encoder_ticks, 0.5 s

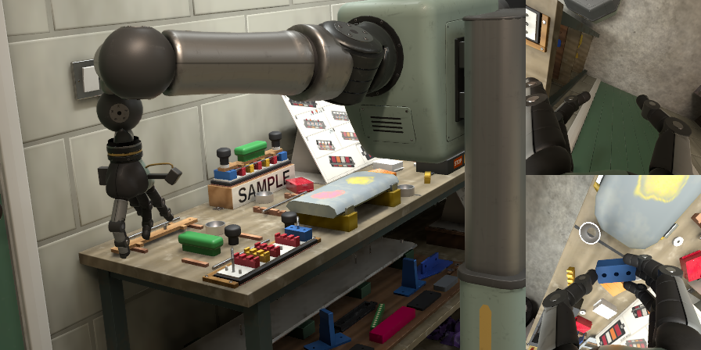R joints 110 82 -115 98 -84 1 68, 428 -535 131, 1 -1 -100, 80 61 0, 52, tips 0 -31 144, 23 23 145, 0 39 147, -23 21 145. L joints 119 76 -120 121 -84 5 64, 412 399 157, 1 -2 -100, -35 94 -2, 69, tips 0 44 145, 23 -100 131, 0 -42 147, -23 -100 131. Torso joints 787. Base. Camera -563 1268 585, 60 -76 -25, -80 -60 -6
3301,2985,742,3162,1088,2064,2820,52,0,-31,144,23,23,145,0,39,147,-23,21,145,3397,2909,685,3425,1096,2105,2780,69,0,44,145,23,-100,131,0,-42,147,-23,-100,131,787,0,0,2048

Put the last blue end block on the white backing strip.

3302,2985,743,3166,1086,2063,2823,38,0,-19,142,23,23,145,0,18,144,-23,21,145,3397,2910,685,3424,1097,2105,2777,68,0,44,145,23,-104,128,0,-42,146,-23,-104,128,787,0,20,2048
